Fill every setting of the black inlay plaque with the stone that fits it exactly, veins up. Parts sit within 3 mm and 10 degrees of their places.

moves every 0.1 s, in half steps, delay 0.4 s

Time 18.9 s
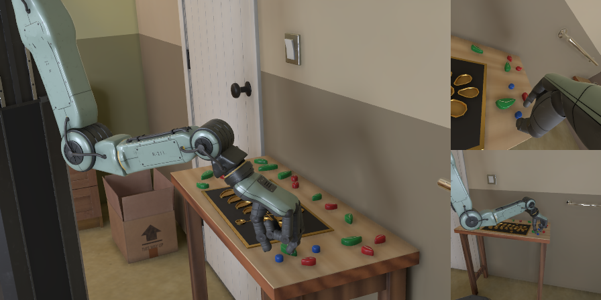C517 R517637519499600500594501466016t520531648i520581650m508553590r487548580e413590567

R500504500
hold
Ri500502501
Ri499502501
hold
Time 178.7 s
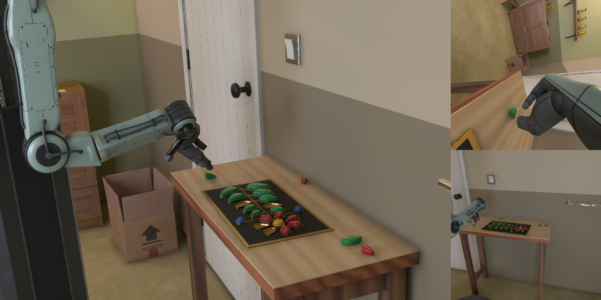C517 R474633653554577534446500584009t520536648i521575650m508552589r487548579e385592574

R500504500502498500500
R500508500
R500516500
R500522502
R500524502
R500524500
R500518500
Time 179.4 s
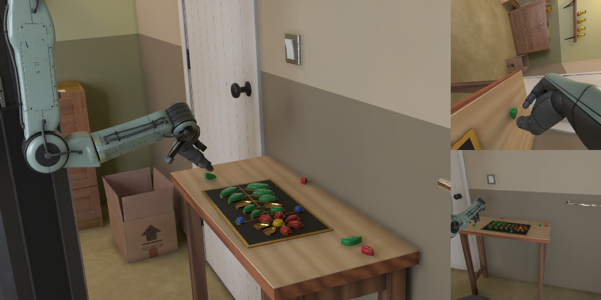C517 R474634652553577536445500583010t520535649i521577650m508553589r487548579e385592574

R500510500
R500504500
hold
hold
Rt500503500
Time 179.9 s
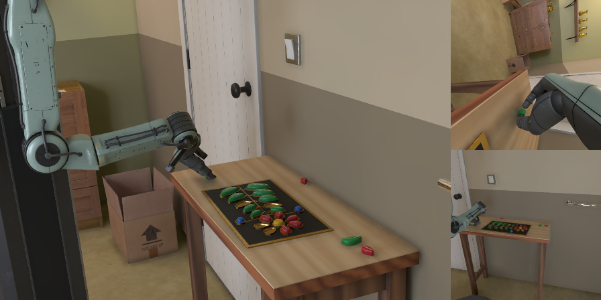C517 R474640653553577536445500583010t520535649i521577650m508553589r487548579e385592574

Rt500506500i500497501
Rt500506500
Rt499506500i500496500
Rt500505500i501494500
Rt500505500i501493500
Rt500501500i500498500
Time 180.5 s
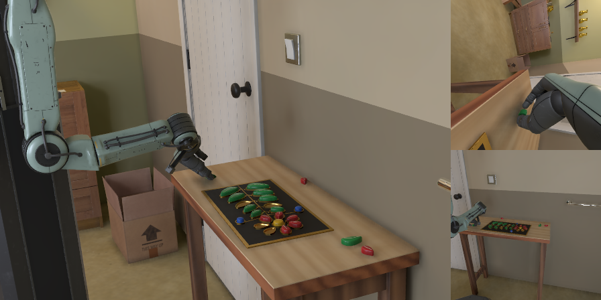C517 R474641653553577536445500583008t520537649i521576650m508553589r487548579e385592574

Rt500505498i500496498m500500499r500500499
Rt501509497i501493497m500500496r500500496
Rt501509497
R500498500t501509498i501492498m500500496r500500496
R500490500m500500496r500500497
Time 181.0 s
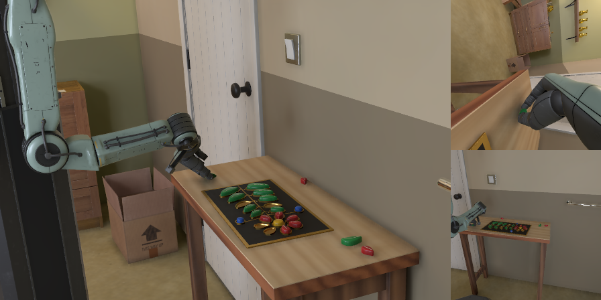C517 R474641653553577536445500583001t519542650i521571651m508553589r487548579e385592574

R500478500m500500496r500500497
R500462500m500500496r500501497
R500452500501504504500
R504458501502510511500m500500496r500501497
R507470504502518517500
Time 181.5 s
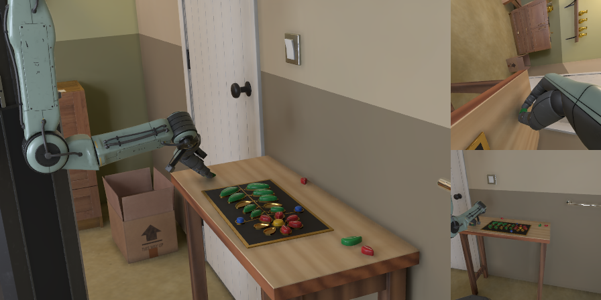C517 R474639653553577536445500583000t519544649i521571651m508553584r487548574e385592574

R510482509504528528500m500500497r500501497
R512492509506534536500i501491497m500501497
R513498507509536539500
R515498506515538541500r500501499
R515498506520538539500
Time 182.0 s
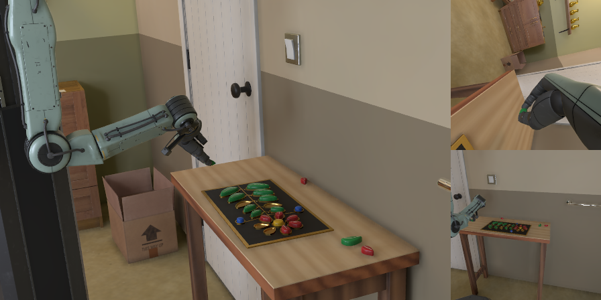C517 R475629653549581531454493589000t519544649i521571651m508553578r486550570e386592575

R514500503522536538500
R512500501525534535500
R512502503528532531500
R512502501530530528500
R510502500533528524500
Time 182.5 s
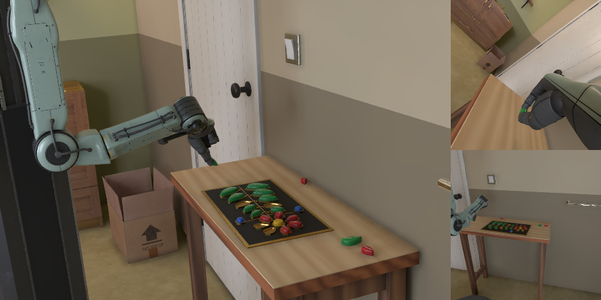C517 R478629655525592530495471595000t519544649i521571650m508554576r486551568e390593577

R508504500534528520500
R508506502535526516500
R506510501536524513500
R506514501537524509500
R506518501532520503500
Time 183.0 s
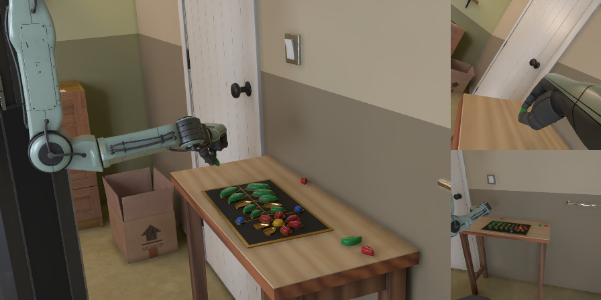C517 R480629656511587548529451582000t519544649i521571650m508554576r486551568e388593576

R504518501524516502500
R502512500516510500500
R502508500511506498500
R502506500
R500506500
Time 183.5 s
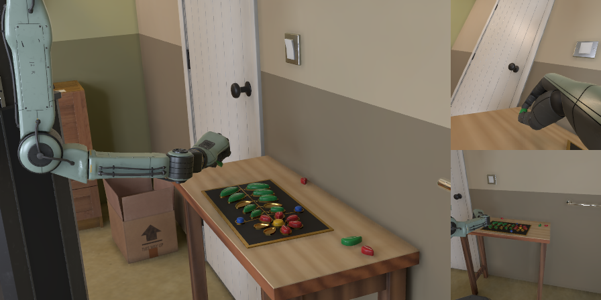C517 R482632658516568572551432553000t519544649i521571650m508554576r486551568e382592575

R500510500
R500514500
R500516502
R500516502
R500512500
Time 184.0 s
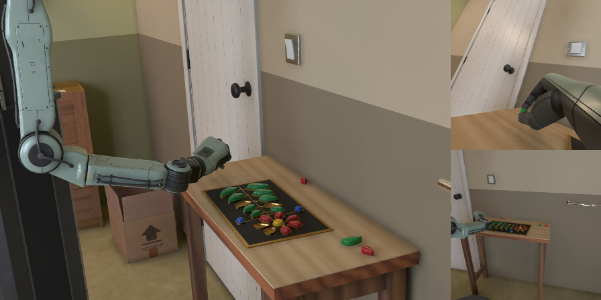C517 R483634658520561577554428544000t519544649i521571650m508554576r486551568e382592574

hold
R498502500
hold
hold
hold
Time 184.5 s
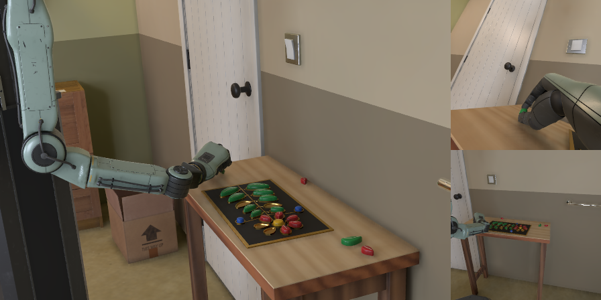C517 R483638658520561577554428544000t519544649i521571650m508554576r486551568e384592575

Rt501504499i501496499
Rt500499500i500499500
Ri500501500
hold
Rt500499500i500501500
Ri500501500
Rt500495500i499505500m500500501r500500501
Rt501492499i499508499m500500502r500498505
Ri499506499m500499508r500499506
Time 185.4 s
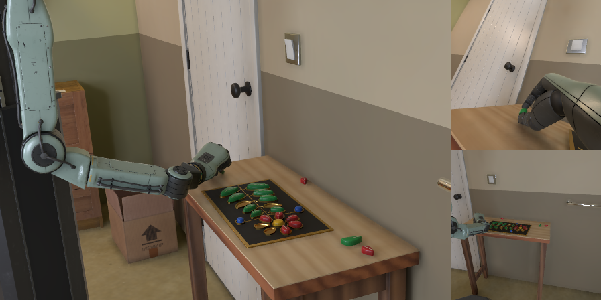C517 R483638658520561577554428544002t519542649i521572651m508554576r486551568e384592575

Ri500502500m500499505r500499506
Rt500499500m500499509r500499506
Rr500499506
R500498498m500500506r500499504
R499498498
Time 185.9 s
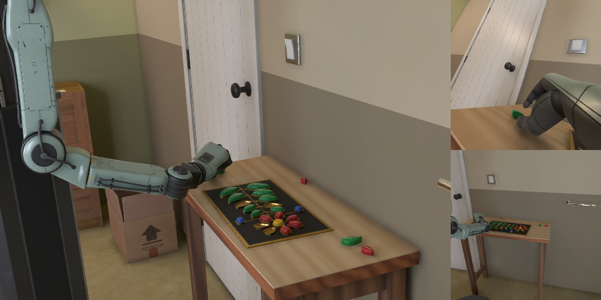C517 R483638658520561577554428544012t520534649i520579650m508553580r486550573e384592575

R495498497m499500502r500500501
R491498494
R488498489
R485498486
R486498489
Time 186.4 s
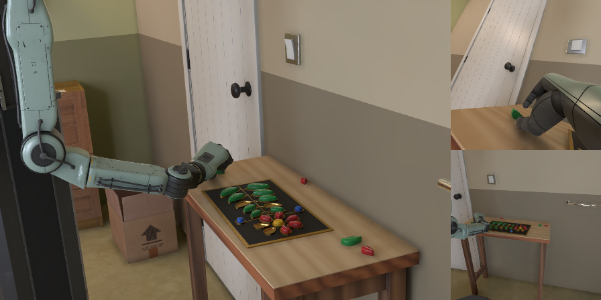C517 R482638658520561577554428544012t520534649i521578650m508552588r487549579e384592575

R490498491
R493496494
R496492499
R500488500
R500484500500498502500
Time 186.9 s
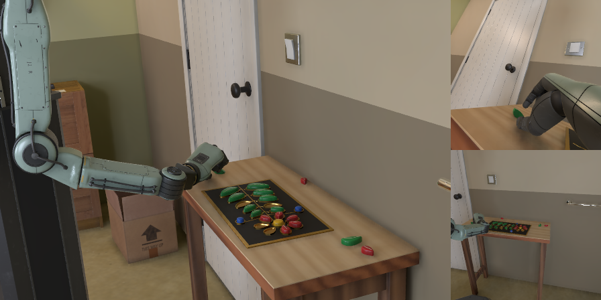C517 R479637655520561577554428544012t520534649i521578650m507552589r486549580e380592574

R502484500497494503500
R505486503493488504500
R509490506485480505500
R512492509478470505500
R514494509474464506500
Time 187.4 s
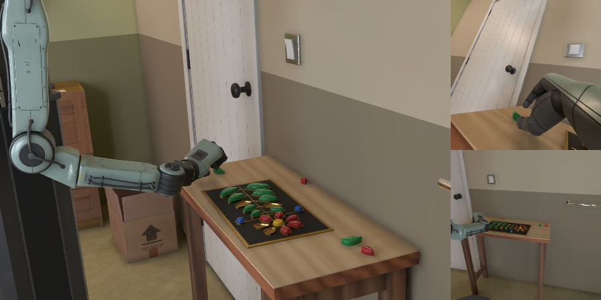C517 R478634654518562577554429545012t520534649i521578650m507552589r486549580e378591574

R514496509470460505500
R514496509467456500500
R514494511466456496500
R511494513466456494500
R509496514467454490500
